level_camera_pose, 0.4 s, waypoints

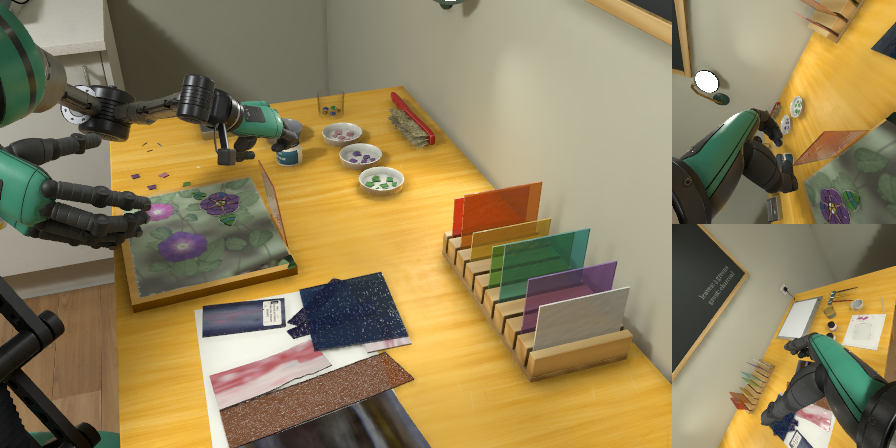R -238 363 621, 72 30 62, 57 25 -78, 96, tips 15 -12 123, 21 106 124, 4 106 125, -13 107 122, -28 104 102. L -145 627 1132, -9 87 49, -94 9 -33, 36, tips 16 -21 106, 17 -73 108, 4 -71 126, -10 -40 66, -21 -39 59. Camera 816, -1 57 82, 100 2 0
R441591405572530562557525422096t500500500i500500500m500500500r500500500l500500500 L464657533491587549406509467036t500500500i500500500m500500500r500500500l500500500

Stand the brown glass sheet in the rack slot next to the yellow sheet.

R441590405572530562557524422096 L464657533491587549406509467090t499529517i502468516m501469500r500499499l500500499
